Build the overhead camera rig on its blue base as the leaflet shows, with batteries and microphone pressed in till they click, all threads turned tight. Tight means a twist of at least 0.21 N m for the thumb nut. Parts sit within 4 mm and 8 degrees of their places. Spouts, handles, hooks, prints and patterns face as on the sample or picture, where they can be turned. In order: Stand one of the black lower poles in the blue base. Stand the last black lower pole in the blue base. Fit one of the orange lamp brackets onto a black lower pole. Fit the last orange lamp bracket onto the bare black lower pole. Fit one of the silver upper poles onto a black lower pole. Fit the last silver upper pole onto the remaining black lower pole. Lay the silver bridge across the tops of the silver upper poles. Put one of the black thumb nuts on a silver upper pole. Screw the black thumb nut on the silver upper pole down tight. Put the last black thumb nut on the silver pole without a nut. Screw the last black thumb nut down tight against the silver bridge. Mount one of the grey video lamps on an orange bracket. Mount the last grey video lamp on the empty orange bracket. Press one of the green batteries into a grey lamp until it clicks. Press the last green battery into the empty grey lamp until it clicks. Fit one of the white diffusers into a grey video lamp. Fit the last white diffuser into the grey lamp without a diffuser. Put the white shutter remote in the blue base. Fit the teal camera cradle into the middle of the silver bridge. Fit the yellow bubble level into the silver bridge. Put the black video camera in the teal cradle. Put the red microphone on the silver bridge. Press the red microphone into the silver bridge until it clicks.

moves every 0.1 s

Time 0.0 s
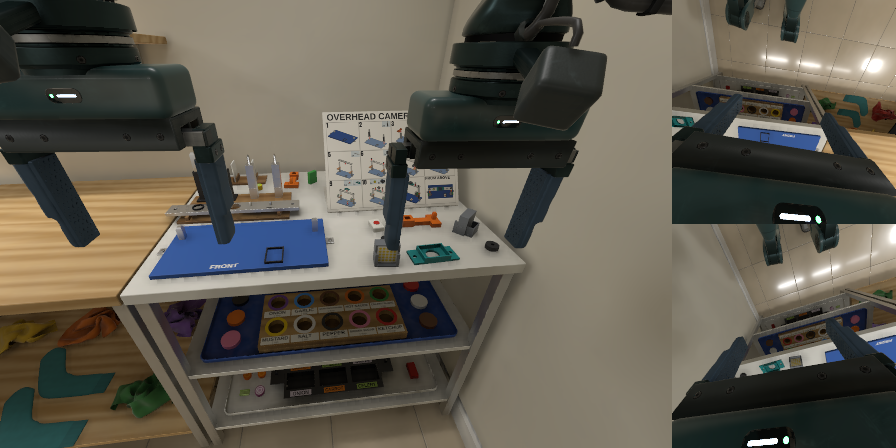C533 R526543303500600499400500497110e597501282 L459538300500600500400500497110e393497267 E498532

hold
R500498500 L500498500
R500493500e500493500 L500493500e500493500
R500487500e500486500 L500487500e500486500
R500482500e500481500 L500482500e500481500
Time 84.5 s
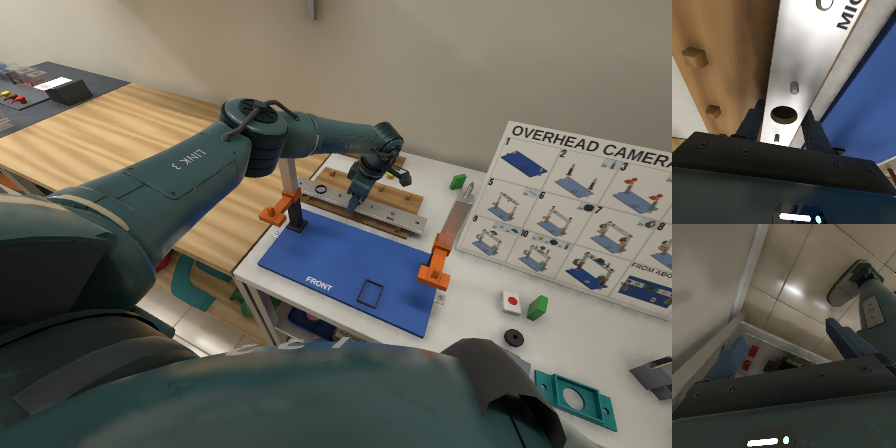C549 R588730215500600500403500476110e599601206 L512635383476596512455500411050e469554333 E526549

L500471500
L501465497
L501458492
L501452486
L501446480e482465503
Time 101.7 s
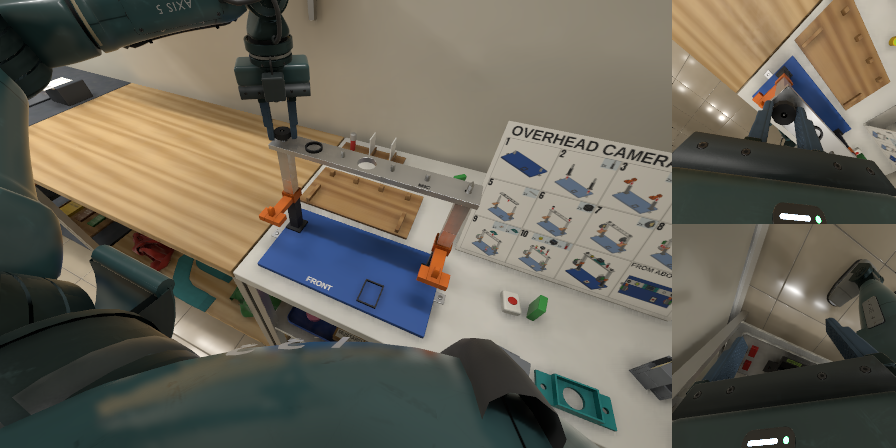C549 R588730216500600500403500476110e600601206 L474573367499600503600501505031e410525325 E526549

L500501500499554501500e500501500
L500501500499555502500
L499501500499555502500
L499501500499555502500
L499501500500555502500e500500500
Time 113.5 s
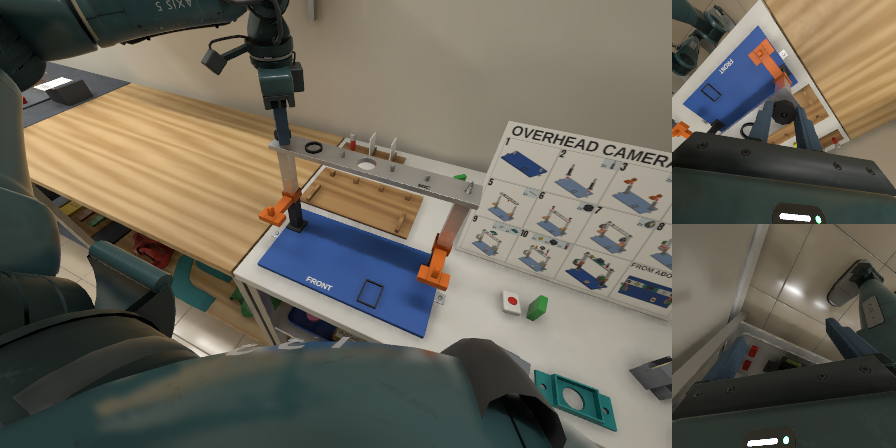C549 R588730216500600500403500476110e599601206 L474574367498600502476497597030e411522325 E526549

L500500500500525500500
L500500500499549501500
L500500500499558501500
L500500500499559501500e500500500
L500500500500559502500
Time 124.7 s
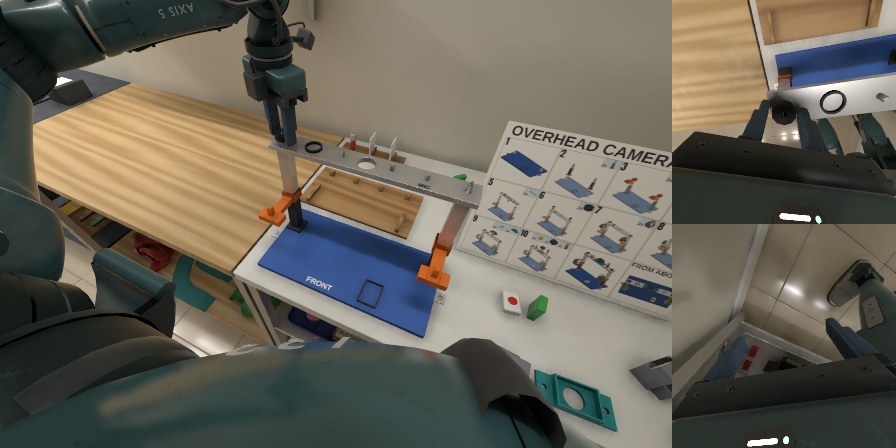C549 R588730216500600500403500476110e600601206 L474574367498600502575503434040e411526326 E526549

L500500500501441499500
L501500500501442498500
L500500500501442498500
L500500500501441499500e500496499
L500500500500441499500
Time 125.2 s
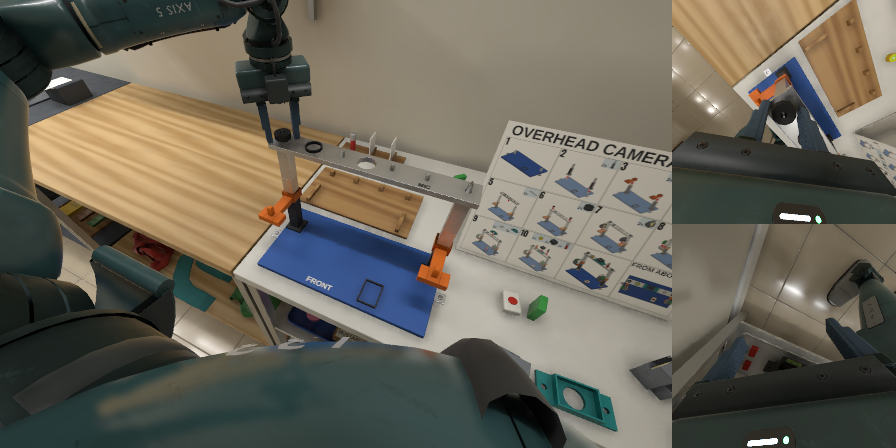C549 R588730216500600500403500476110e600601206 L474574367499600503596500527040e410524325 E526549

L500500500500442499500
L500500500501442499500
L500500500501441499500e500496499
L500500500501441499500
L500500500500446499460
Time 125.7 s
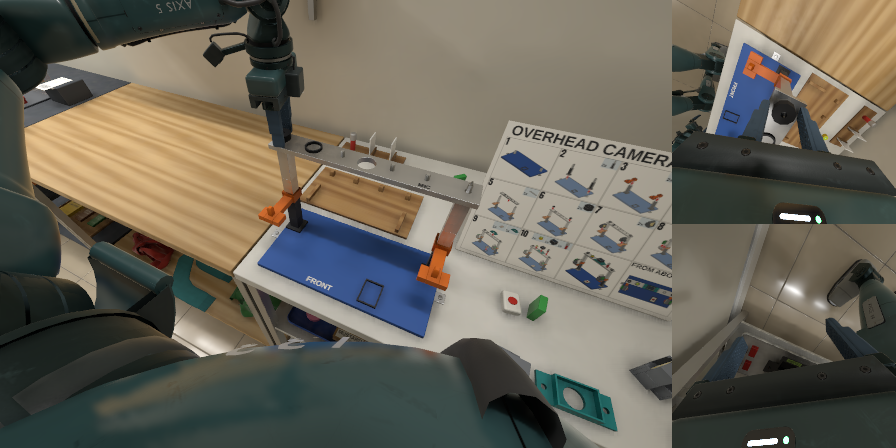C549 R588730216500600500403500476110e600601206 L474574367498600503507497600040e411523325 E526549

L500500500500466499500
hold
hold
hold
L500500500500500500500
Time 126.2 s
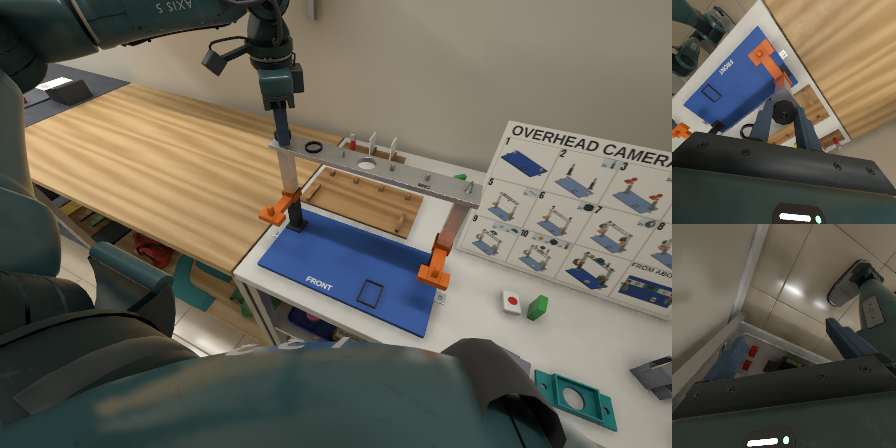C549 R588730216500600500403500476110e600601206 L474574367498600502477497597029e411523325 E526549

hold
hold
L500500500500524501500
L500500500500548501500e500500500
L500500500500557501500
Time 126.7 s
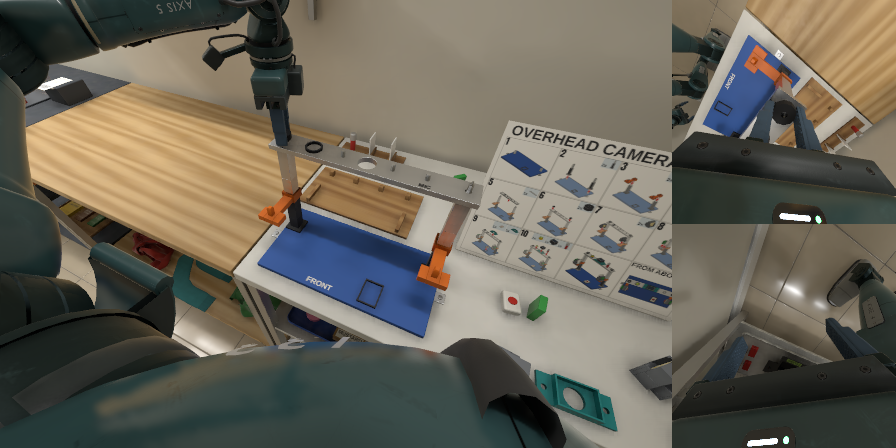C549 R588730216500600500403500476110e600601206 L474574367499600502512498599029e411523325 E526549

L500500500500557502500
L500500500500557502500
L500500500499558502500e500500500
L500500500499558502500
L500500500499557502500
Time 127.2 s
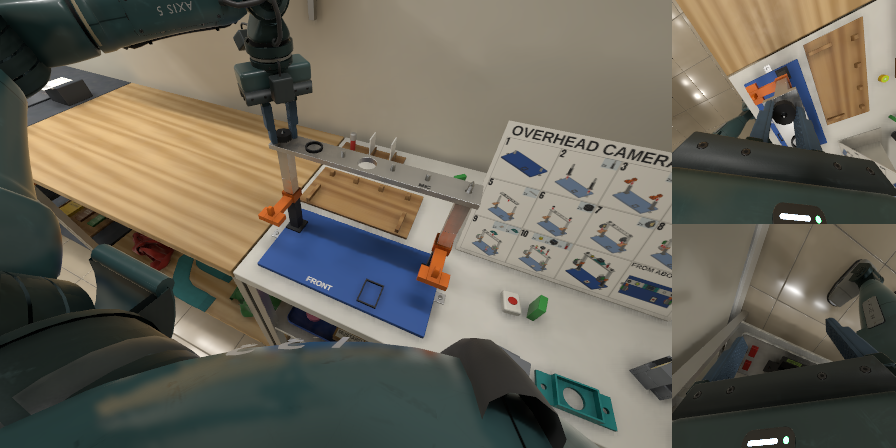C549 R588730216500600500403500476110e600601206 L474574367499600502594500535029e411524325 E526549

L499500500499557502500
L499500500500558502500
L499500500500558502500e500499500
L499500500499557502500
L499500500500557503500
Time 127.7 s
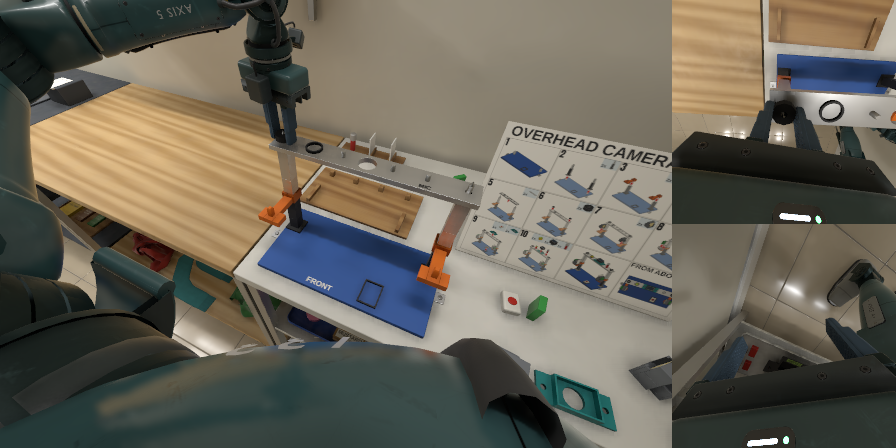C549 R588730216500600500403500476110e599601206 L474575367500600502575501433029e410526325 E526549

L499500500500558503500
L499500501500558503500
L500500501500557502500e501498500
L500500500501557502500
L500500500501555502500
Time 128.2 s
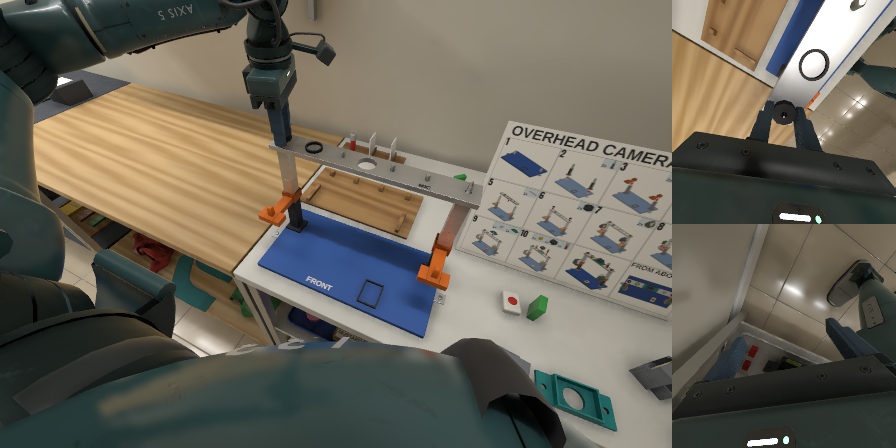C549 R588730216500600500403500476110e600601206 L474574366499600502476502403029e410527326 E526549

L500500501501542502500
L500500501500527501500
L500500500500521501500
L500500500501520501500
L500500500501519501500
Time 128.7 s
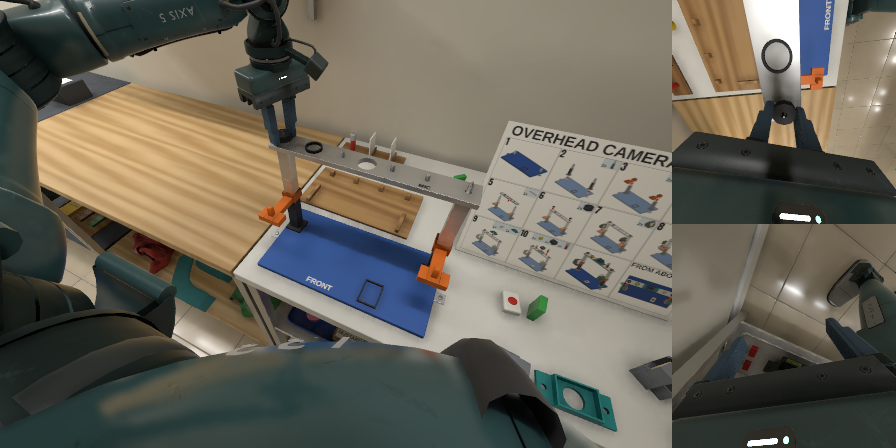C549 R588730216500600500403500476110e600601206 L474575367499600502427501431029e410528326 E526549

L500500500500519501500
L500500500500522501500
L500500500500524501500
L500500500500519501500e501497500
L500500500500491500500
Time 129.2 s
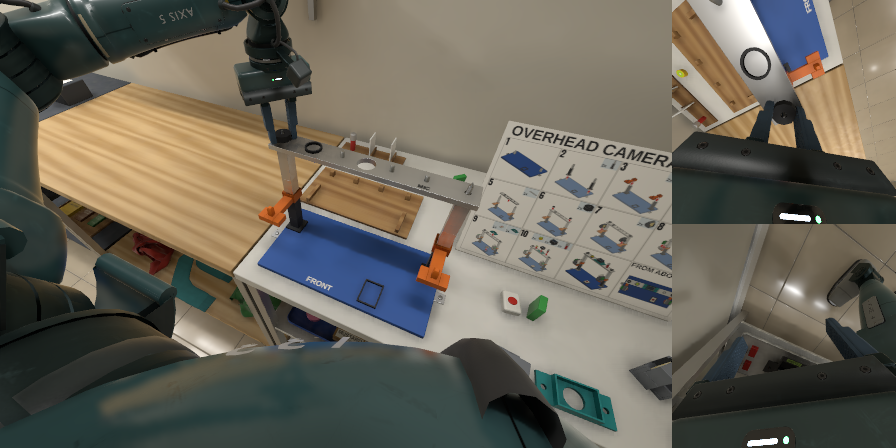C549 R588730216500600500403500476110e600601206 L474575367499600502408500461029e410528326 E526549

hold
hold
hold
hold
L500500500500506500500
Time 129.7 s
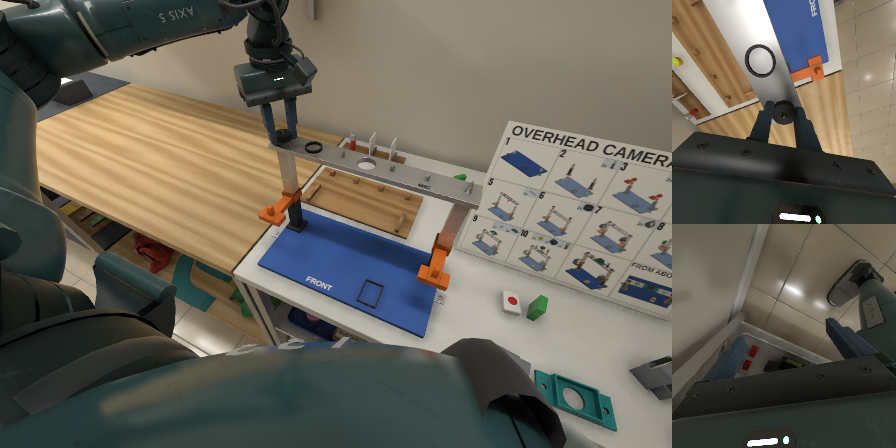C549 R588730216500600500403500476110e600601206 L474574367499600502413500451029e410527326 E526549

L500500500500511500500
L500500500500509500500
hold
hold
L500500500500501500516
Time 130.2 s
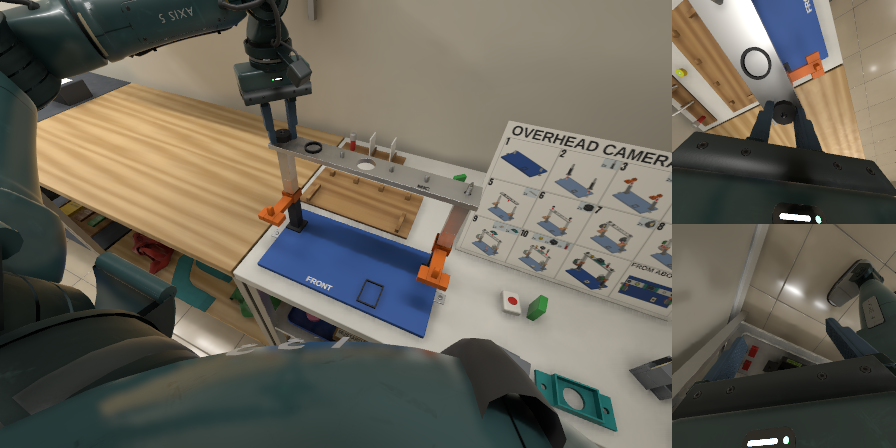C549 R588730216500600500403500476110e600601206 L474574367499600502408500460029e410528326 E526549

hold
hold
L500500500500501500500
L500499500
L500492499
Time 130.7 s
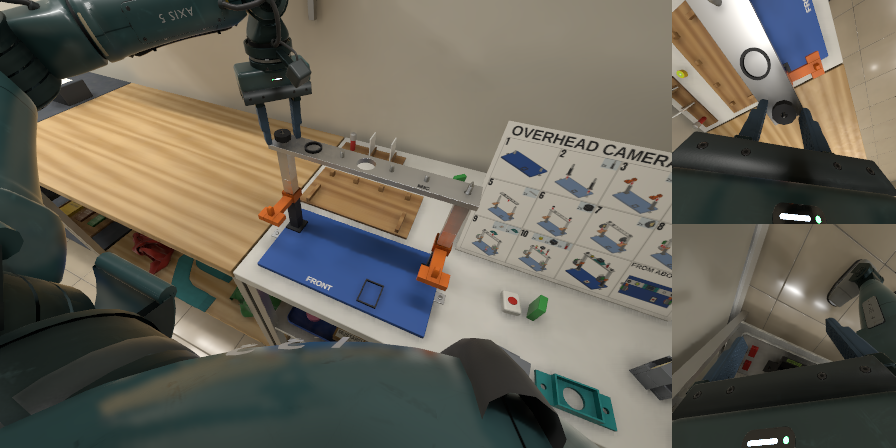C549 R588730216500600500403500476110e600601206 L474574367499600502408500461045e410528326 E526549

L501484499
L501479500
L500478500
L500480499
L500485500
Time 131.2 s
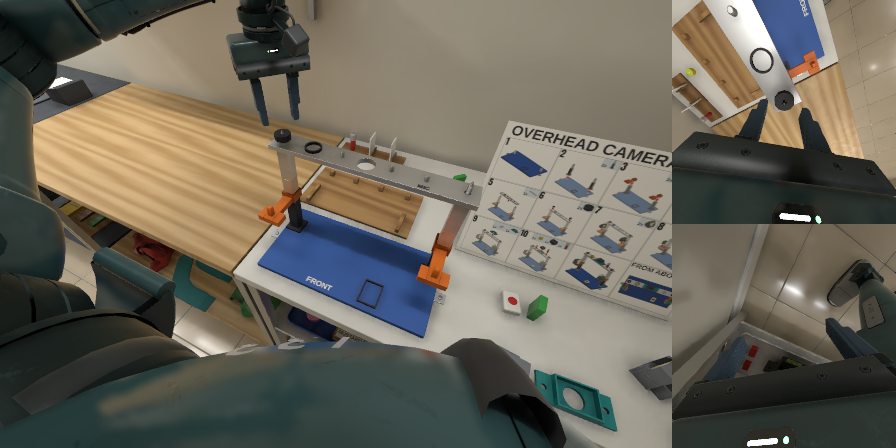C549 R588730216500600500403500476110e600601206 L474565366499600502408500461045e411524326 E526549

L500492500
hold
hold
hold
B500500497
B500500488
